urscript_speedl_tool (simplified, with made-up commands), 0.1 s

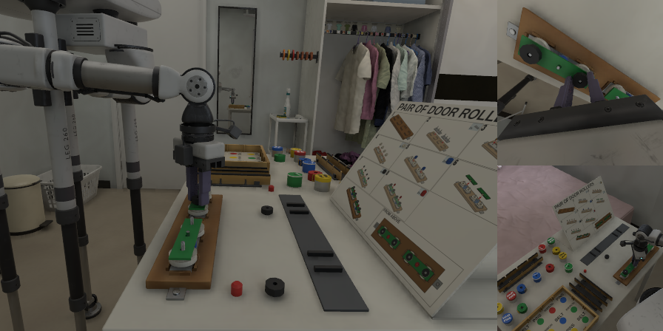R -96 220 573, 0 100 0, 73 0 -68, 26. Base. Camera 274, 1 25 97, 100 -4 0

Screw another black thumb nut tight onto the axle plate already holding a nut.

speedl(in_tool([0.007, 0.006, 0.001, -0.07, -0.07, 2.10]), a=5)
rq_move(255)
set_base([0.000, 0.000, 0.00])
